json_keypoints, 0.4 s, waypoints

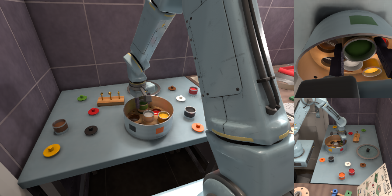R 495 86 57, -1 -1 -100, 38 -93 1, 47. Camera 17 188 402, 81 -24 -53, -28 -96 0
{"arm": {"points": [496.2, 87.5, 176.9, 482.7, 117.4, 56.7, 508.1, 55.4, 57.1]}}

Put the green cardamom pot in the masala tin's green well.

{"arm": {"points": [495.5, 86.9, 164.2, 483.7, 112.5, 44.1, 505.6, 59.0, 44.4]}}
